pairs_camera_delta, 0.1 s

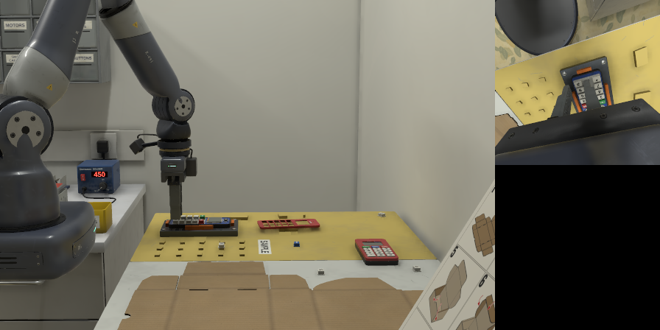R -149 98 1478, 1 99 17, 0 -17 99, 24. Base. Camera 393, -1 -99 -17

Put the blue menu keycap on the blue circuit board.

position x=+41 y=-5 z=-16 rotation rx=+0.0 ry=+0.7 rz=+0.1 grip=+4 | base forward=+0 left=+0 turn_left=+0.0
